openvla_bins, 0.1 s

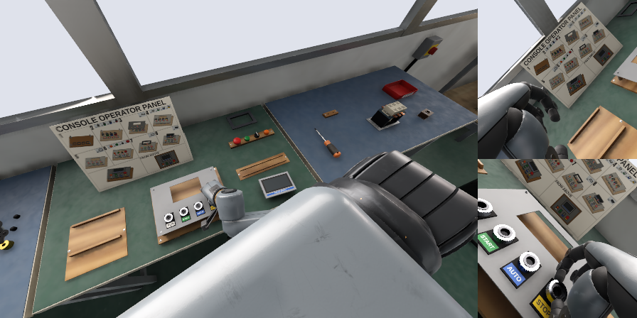R -99 162 678, 0 53 85, -61 -68 42, 11, tips 16 28 107, 26 67 109, 6 45 63, -14 42 56. L -530 205 373, 0 54 84, 14 83 -54, 19, tips 18 -21 108, 26 -70 109, 6 -44 75, -13 -40 67. Base. Head -33 57. Camera 716, 0 -54 -84

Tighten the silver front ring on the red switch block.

128 128 128 129 132 132 30 128 126 128 128 130 128 128 128 128 128 128 128 128 128 128 128 128 128 52 128 128 128 128 128 128 128 128 128 128 128 128 128 128 128 128 128
